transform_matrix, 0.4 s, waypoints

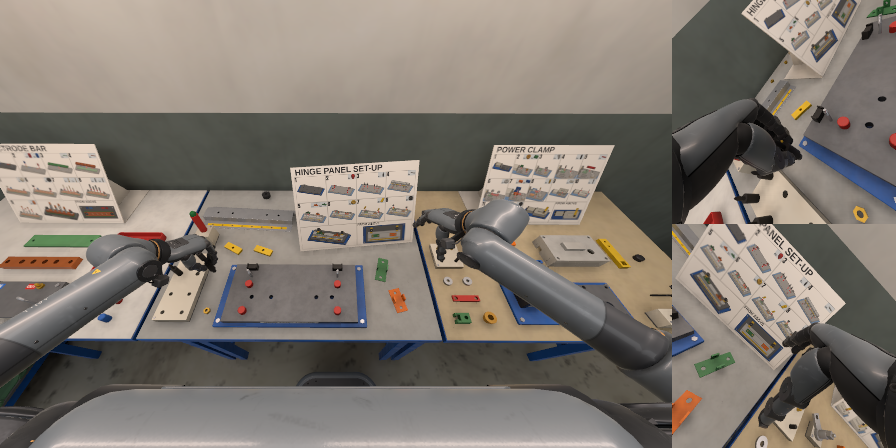R 481 -264 190, 0 -1 -100, 97 26 -1, 96, tips 17 -13 122, 29 106 123, 6 107 125, -18 107 121. L 438 377 126, 0 1 -100, -88 48 0, 9, tips 16 -33 124, 25 -60 126, 6 -57 124, -13 -41 58. Base. Head 0 52. Camera 125 0 715, 61 0 -79, 0 -100 0
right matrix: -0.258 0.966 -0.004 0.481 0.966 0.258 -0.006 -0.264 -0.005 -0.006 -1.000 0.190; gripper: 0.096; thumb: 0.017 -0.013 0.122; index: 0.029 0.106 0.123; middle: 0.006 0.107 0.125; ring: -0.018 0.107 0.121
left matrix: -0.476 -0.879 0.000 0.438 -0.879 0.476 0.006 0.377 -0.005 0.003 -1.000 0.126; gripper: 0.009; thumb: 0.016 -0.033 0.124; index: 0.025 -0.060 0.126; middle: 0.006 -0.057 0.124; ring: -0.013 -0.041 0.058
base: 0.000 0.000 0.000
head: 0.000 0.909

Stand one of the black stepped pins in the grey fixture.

right matrix: -0.260 0.966 -0.002 0.480 0.966 0.260 -0.007 -0.264 -0.006 -0.004 -1.000 0.191; index: 0.029 0.106 0.124
left matrix: -0.506 -0.863 -0.002 0.418 -0.863 0.506 -0.001 0.277 0.002 0.001 -1.000 0.146; gripper: 0.000; thumb: 0.019 -0.045 0.121; index: 0.024 -0.051 0.123; middle: 0.006 -0.054 0.123; ring: -0.013 -0.043 0.056
base: 0.000 0.000 0.001
